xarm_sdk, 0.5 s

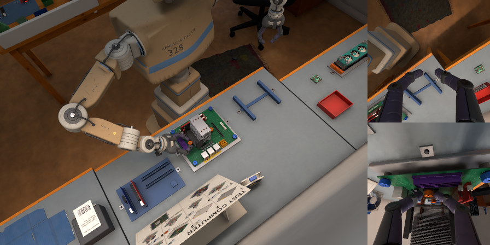R 369 -267 858, 26 69 -68, -93 36 1, 23, tips 0 -20 146, 0 20 147. L 306 332 992, 1 0 -100, 70 71 1, 24, tips 0 21 146, 0 -20 147. Base. Camera 725 -516 1866, -39 27 -88, 68 72 -8
right.set_servo_cartesian([369.5, -266.7, 857.6, 179.3, 47.5, -111.8])
right.set_gripper_position(158)
right.move_thumb(0.0, -20.2, 146.1)
right.move_index(0.0, 19.9, 146.7)
left.set_servo_cartesian([305.7, 331.9, 992.0, 179.6, 0.1, 135.3])
left.set_gripper_position(165)
left.move_thumb(0.0, 21.0, 145.8)
left.move_index(0.0, -20.1, 146.7)
base.move(0.0, 0.0, 0.0)

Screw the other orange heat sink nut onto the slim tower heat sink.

right.set_servo_cartesian([372.0, -264.0, 854.7, 180.0, 48.0, -95.7])
right.set_gripper_position(157)
right.move_thumb(0.0, -20.3, 146.3)
right.move_index(0.0, 20.5, 146.5)
left.set_servo_cartesian([305.4, 331.7, 992.3, 179.7, 0.1, 135.3])
left.move_thumb(0.0, 20.6, 145.8)
left.move_index(0.0, -20.2, 146.6)
base.move(0.0, -0.1, 0.0)
